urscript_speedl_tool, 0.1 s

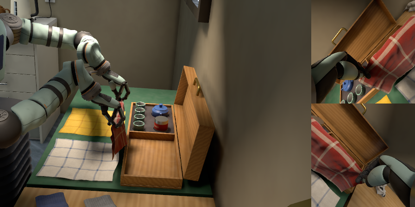R -102 512 992, 8 100 0, 100 -8 1, 0, tips 9 47 99, 17 31 101, 3 56 104. L -102 511 1195, 8 100 1, -100 8 -1, 0, tips 8 -45 102, 17 -33 102, 3 -55 104. Base. Camera 1483, 3 40 92, 100 -8 0

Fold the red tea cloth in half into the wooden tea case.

speedl(in_tool([-0.051, 0.106, 0.008, -0.13, -0.04, -0.03]), a=5) # right
rq_move(255) # right
set_thumb([0.000, 0.000, 0.000]) # right
set_index([0.000, 0.000, 0.000]) # right
set_middle([0.000, 0.000, 0.000]) # right
speedl(in_tool([0.040, -0.120, 0.008, 0.12, 0.02, -0.03]), a=5) # left
rq_move(255) # left
set_thumb([0.000, 0.000, 0.000]) # left
set_index([0.000, 0.000, 0.000]) # left
set_middle([0.000, 0.000, 0.000]) # left
set_base([0.000, 0.000, 0.00])
